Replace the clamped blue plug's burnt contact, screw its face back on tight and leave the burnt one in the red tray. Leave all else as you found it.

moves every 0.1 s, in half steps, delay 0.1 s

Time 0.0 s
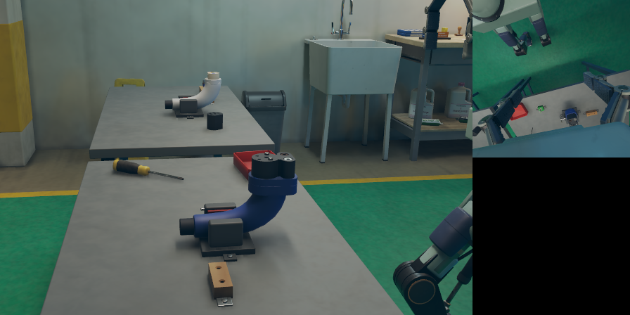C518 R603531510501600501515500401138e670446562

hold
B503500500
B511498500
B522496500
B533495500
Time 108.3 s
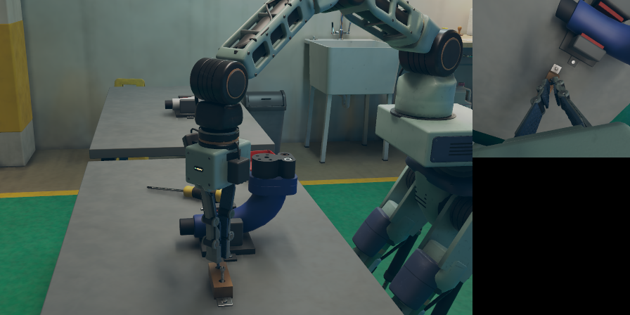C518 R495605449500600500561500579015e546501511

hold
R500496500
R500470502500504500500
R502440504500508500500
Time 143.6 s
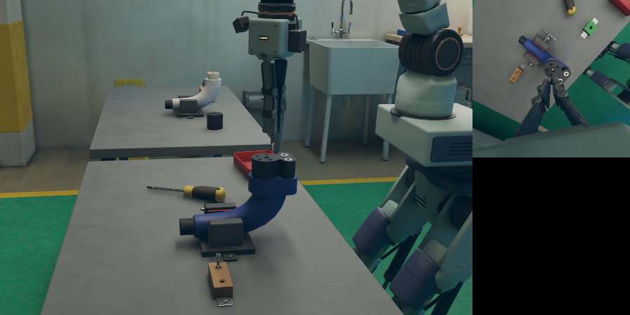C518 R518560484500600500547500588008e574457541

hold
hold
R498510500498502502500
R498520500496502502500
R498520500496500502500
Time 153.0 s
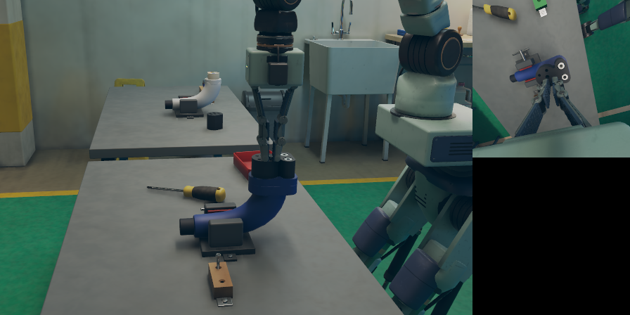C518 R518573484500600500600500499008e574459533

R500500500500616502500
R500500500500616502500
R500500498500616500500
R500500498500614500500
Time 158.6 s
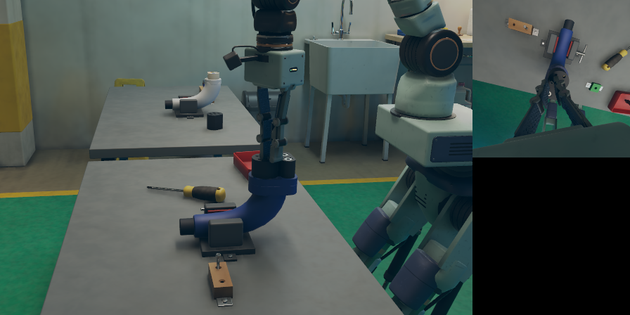C518 R518573484501600500435500576014e564461545

R500504500500548500486
R500504500500596502500
R502502500500616500500e526492476
R502502500500616500500
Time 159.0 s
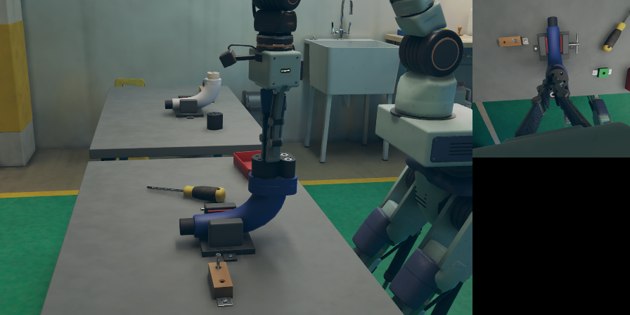C518 R517573484500600500474500597008e566461543

R502502500500616500500
R502502500500618500500
R502502500500618500500
R502502498500616500500
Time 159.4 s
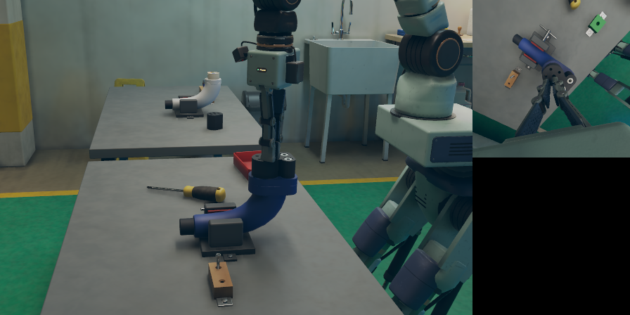C518 R517573484500600500557500582008e570460538

R502502498500616500500
R502502498500616500500
R502502498500616500500
R502502498500616500500
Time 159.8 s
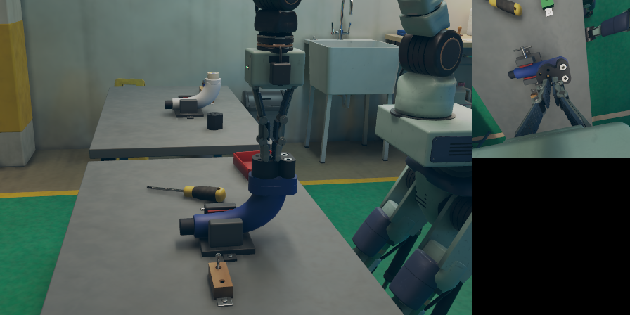C518 R517573484500600500600500510008e574459535

R500502498500618500500
R500502498500616500500
R500502498500616502500
R500502498500616500500
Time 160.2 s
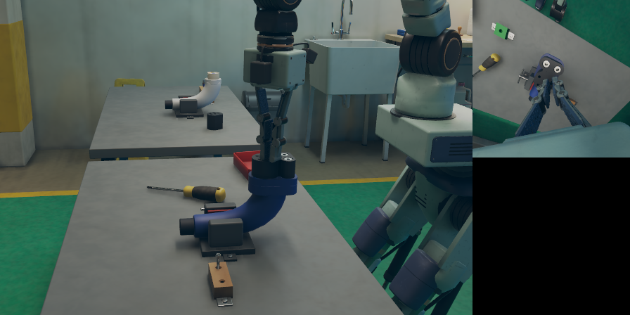C518 R518573484500600500572500431008e577459531

R500502498500616500500e518502474
R500502498500618502500
R500502498500618500500
R500502500500616500500
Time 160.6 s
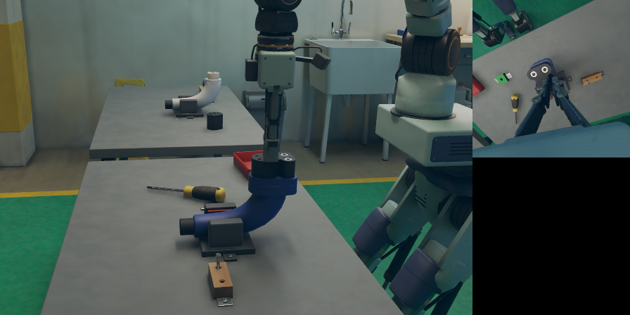C518 R518573484500600500493500400008e580459526

R500502500500614500500
R500502500500616502500
R500502500502616502500
R500502500500616500500
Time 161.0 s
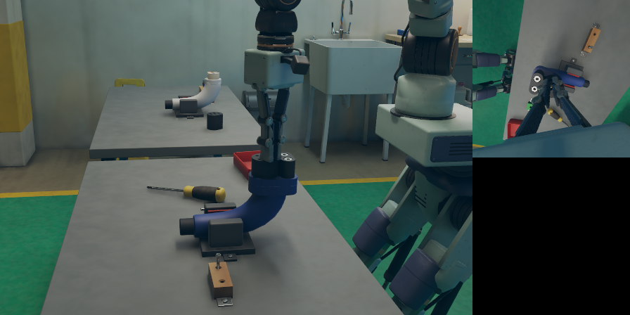C518 R518573484500600500420500440008e584460522

R500502500500616500500
R500502500500614500500
R500502500500616502500e522514468
R500500498502616500500
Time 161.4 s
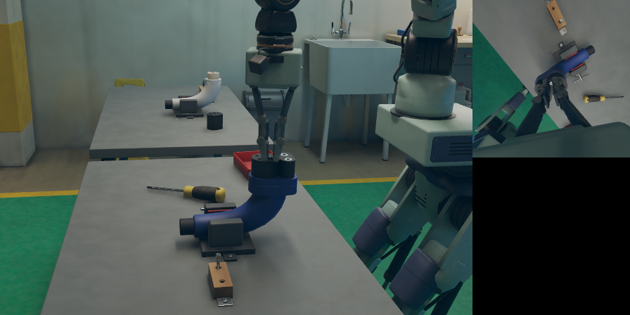C518 R518573484500600499403501522008e587462517

R500500498500616500500
R500500498500606502500
R500500498500566502500
R500500498500524500500
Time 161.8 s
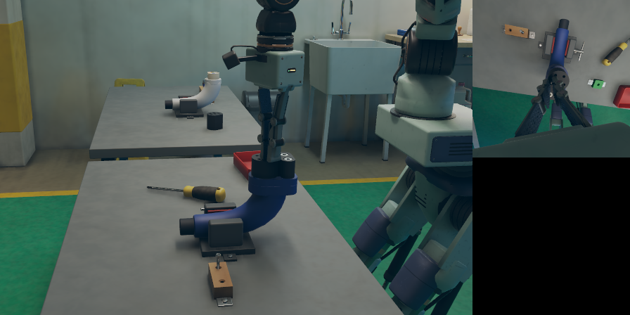C518 R518573484500600500448500586008e591465511

R500500498500504500500
hold
hold
R500500498500450500510
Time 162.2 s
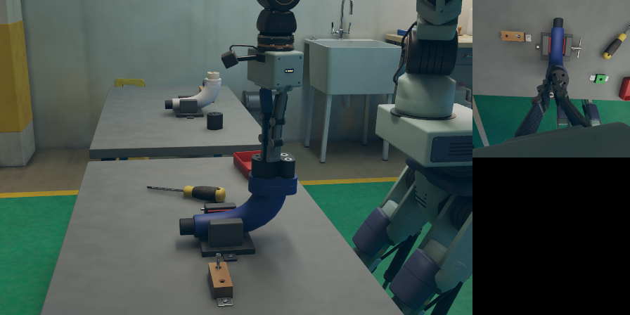C518 R518573484500600500453500588008e592466510

R500500498500402498506
R500500498500384498500
R500502500500384498500
R502502500500384498500
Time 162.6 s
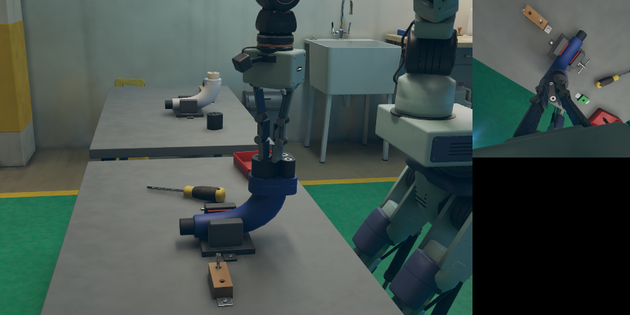C518 R518573483500600500408500539014e589463514

R500502502500384500500
R500502502500386500500
R500502500500386498500
R500502502500384498500
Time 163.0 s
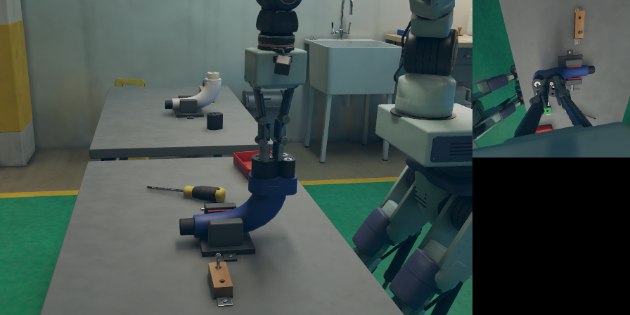C518 R518573483500600500410500456014e585461520

R500504500500384500500e488496516
R502504500500384500500
R500504500502384500500
R496504502502384500500
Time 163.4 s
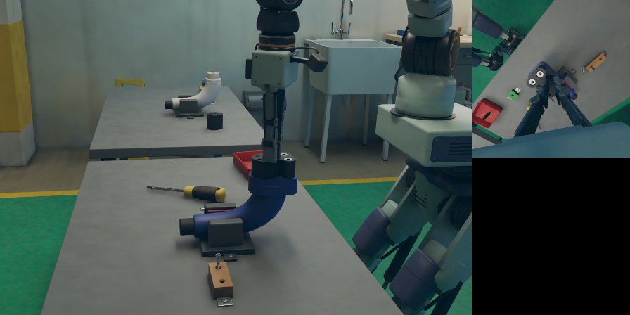C518 R518573483500600500476500403014e582460524

R496504500500384498500
R500504500500386498500
R502504502500386500500
R502504502500386500500
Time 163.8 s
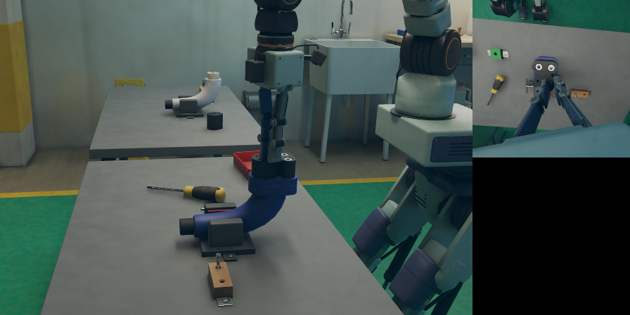C518 R518573484500600500559500419014e578459529

R500504502500384498500
R498504502500384498500
R498504502500384500500e488502512
R500504500500386500500
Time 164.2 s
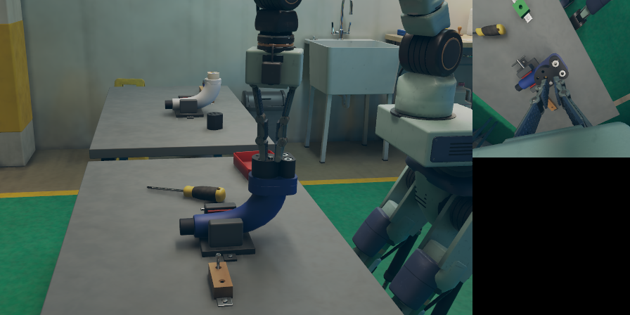C518 R518573484500600500600500492014e575459533

R500504500500384500500
R498504502500384500500
R498504500500384500500
R500504500500384500500
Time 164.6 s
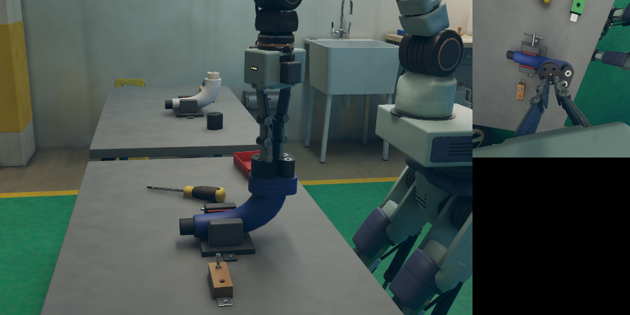C518 R518573484500600500571500571014e572459537

R500504500500384500500
R500504500500386500500
R500504500500384498500
R498506500500384498500
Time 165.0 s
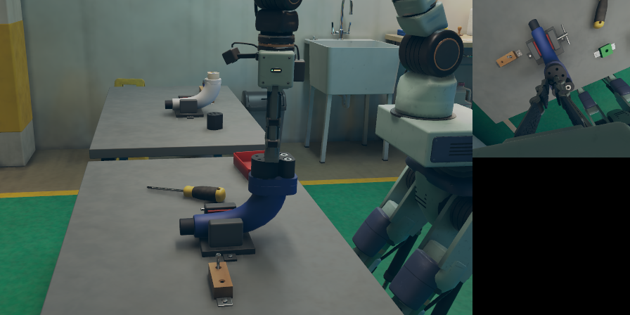C518 R518573484500600500492500600014e568460541

R498506498498392500500e484504514
R498506498498434500500
R500506496500476500500
hold
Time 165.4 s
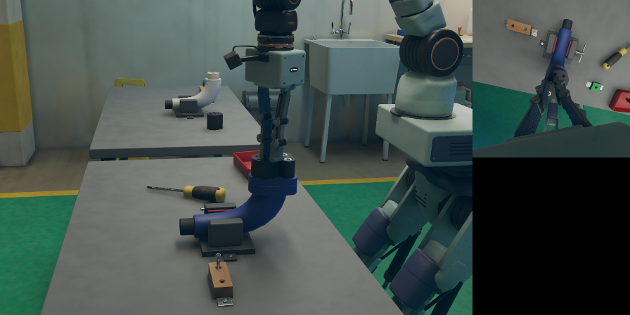C518 R518573484500600500435500576014e565461544

hold
R498506496498548498486
R498506496498596500500
R500506498500616500500
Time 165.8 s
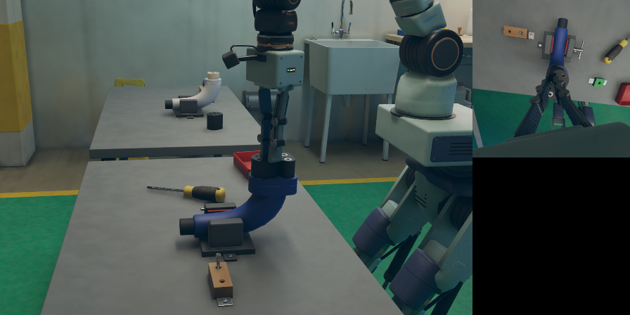C518 R517573484500600500454500589010e566461543

R502504498500618500500
R502504498500618500500
R502504498500620500500
R502504498500618500500
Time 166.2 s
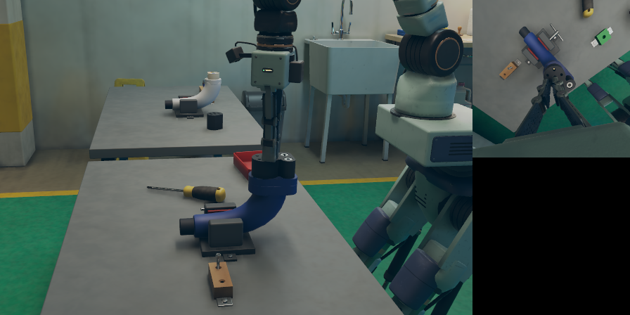C518 R517573484500600500538500593008e569460539

R502504496500616500500
R502504496500618500500
R502504496500618500500
R502504496498618500500
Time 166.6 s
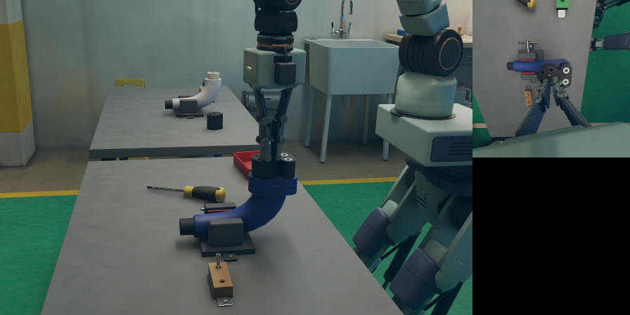C518 R517573484500600500595500531008e573459536

R502504496498618500500
R500504496500618500500
R500504496500618500500e520502472
R500504496500618502500
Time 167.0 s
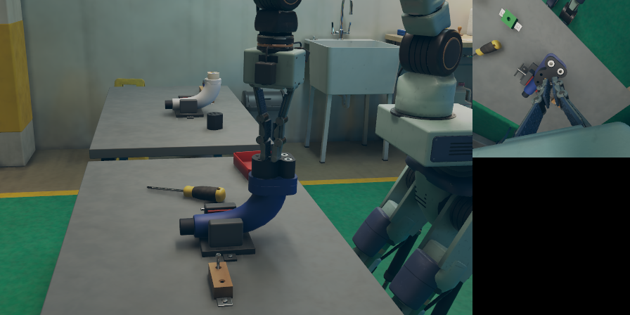C518 R518573484500600500586500449008e576459532

R500504496500620502500
R500504496500620500500
R500504496500620500500
R498504498500618502500
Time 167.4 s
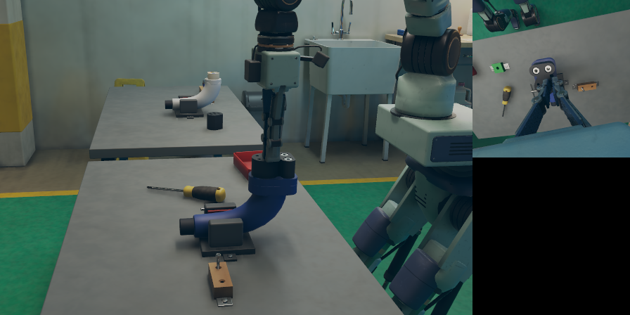C518 R518573484500600501516500401008e579459527

R498504498500618502500
R498504498500618502500
R498504498500620502500
R498504498500618502500
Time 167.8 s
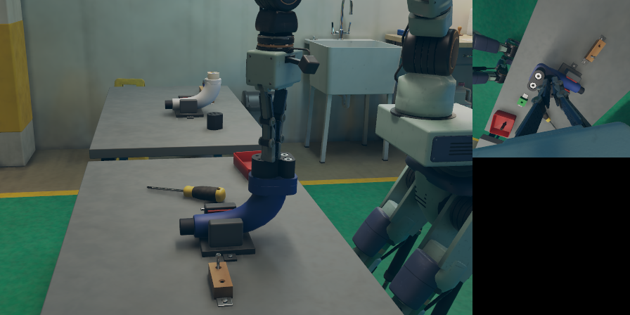C518 R518573484500600500435500424008e583460523

R500504498500618500500
R500504498500618500500
R500504498500620500500
R500504498500620502500
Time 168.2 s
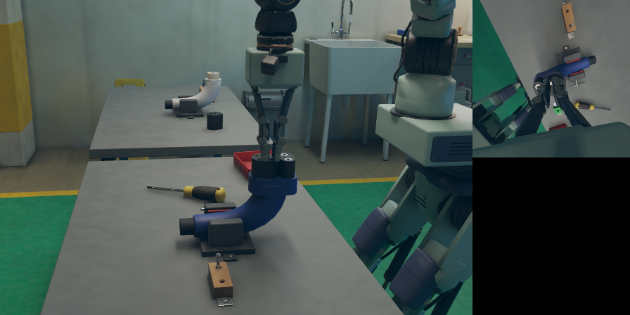C518 R518573484500600500400500500008e586462518

R500504498500618502500e524516466
R500504498500618500500
R500504498500610500500
R500502498500570500500
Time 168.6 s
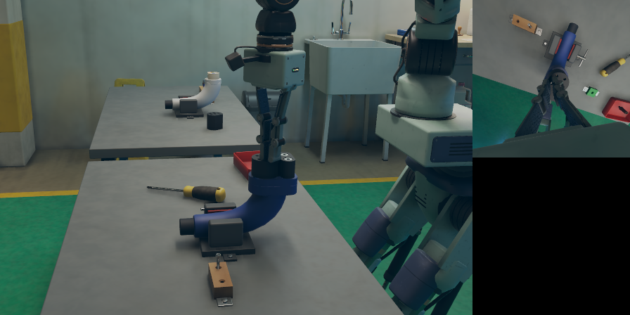C518 R518573484501600500435501576008e590464512

R500502498500528500500
hold
hold
R502502498500454500510
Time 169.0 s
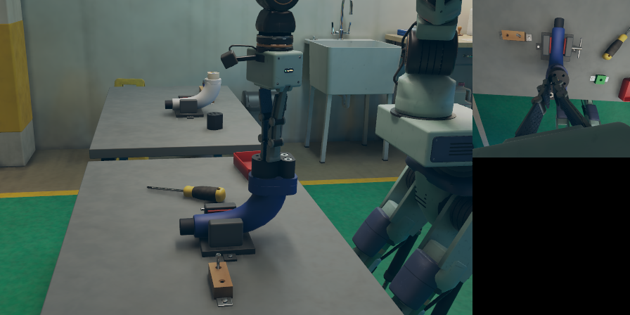C518 R518573484501600500452501588008e591466510

R502502498500406500507
R500502498500386500500
R498504498500384500500
R500504498500384498500
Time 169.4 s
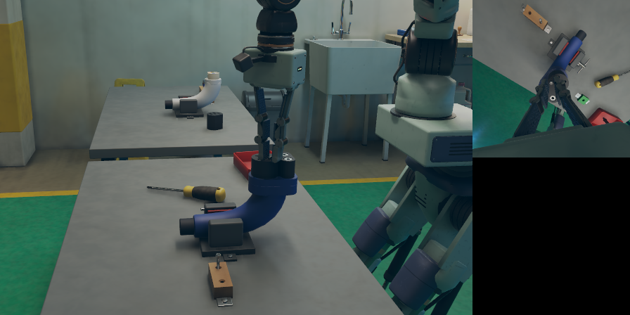C518 R518573483500600500408500539015e589463514

R500504500502384498500
R500504500500384498500
R502504500500384498500
R502504500500384500500e488494516
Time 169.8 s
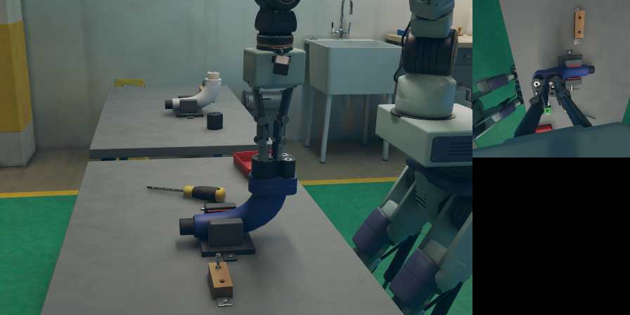C518 R517573484500600500411500455015e585461520

R502506500500386500500
R500506500500384498500
R496506500502384498500
R498506500500386500500
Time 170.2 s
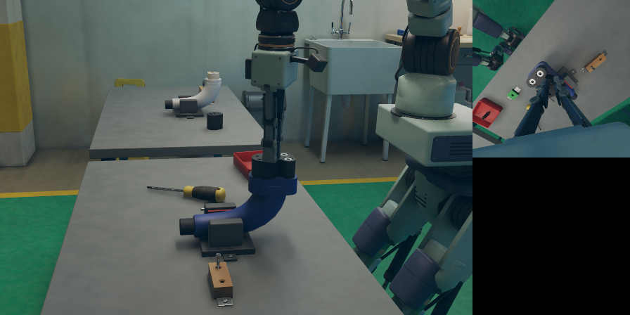C518 R518573484500600500476500403014e582460524

R502506500500384500500
R500506502500384500500
R496506500500384498500
R496506498500384498500
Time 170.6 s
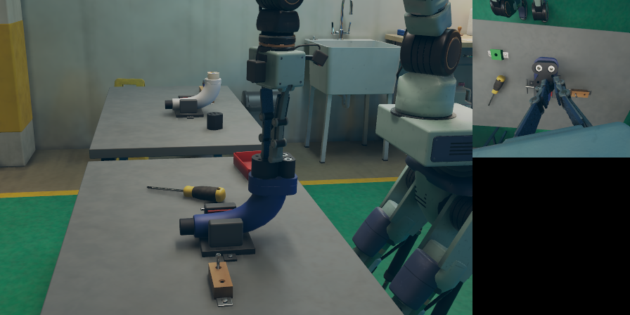C518 R518573484500600500558500419014e578459529

R498506498500384500500
R500506496498384500500
R502506500500384498500e486502514
R500506504500386498500
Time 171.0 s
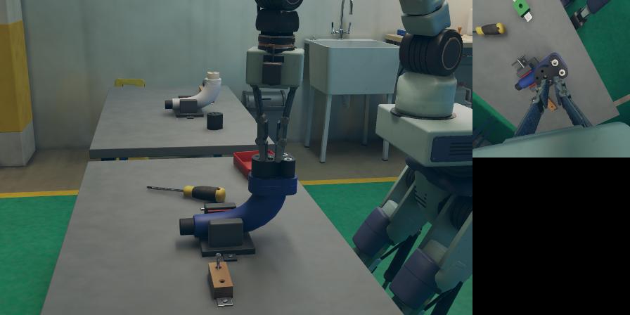C518 R518573483499600500600501492015e575459533

R498506502500386500500
R498504500500502500500
hold
hold
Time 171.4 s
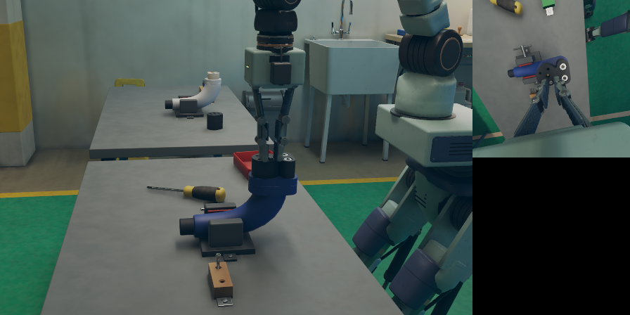C518 R518573483500600500597500522015e573459535

hold
R500500500
hold
R500496500
R500492500
R500492502
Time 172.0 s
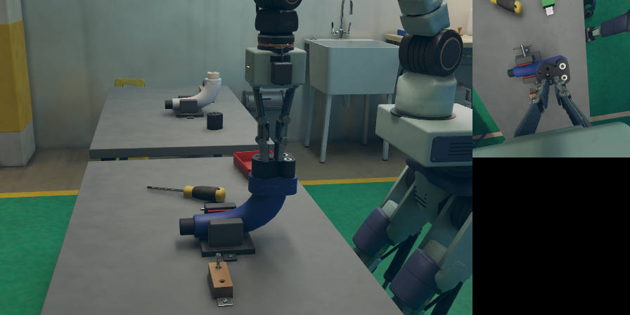C518 R518572483500600500597500522015e574459535

R498496504500498500500
R498500504500468500500
R500500502500424500500
R500500500500398500500
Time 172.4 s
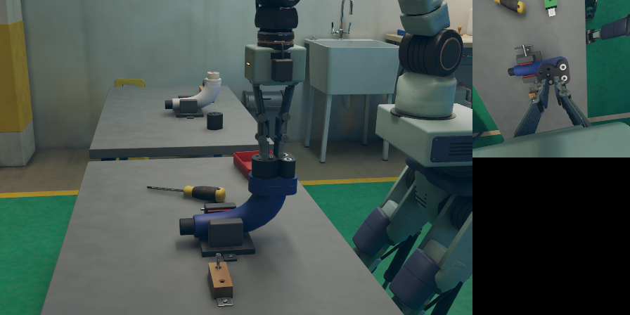C518 R518571484500600500595500532015e574459536

R500500500500392500500
R500502500500390500500
R500502500500390500500
R500500500500390500500
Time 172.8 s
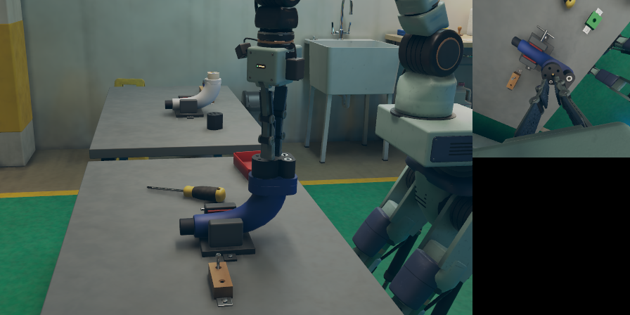C518 R518571484500600500544500590015e571459539

R500500500500392500500
R500500500500392500500
R500500500500392498500e486504514
R500504500500422498500
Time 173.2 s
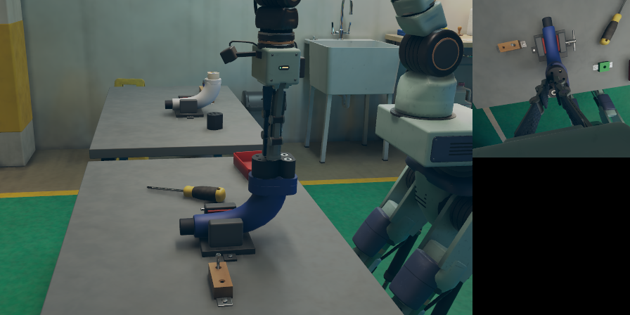C518 R518571484500600500465500594015e567460543

R500510500500468500500
R500510500
hold
hold
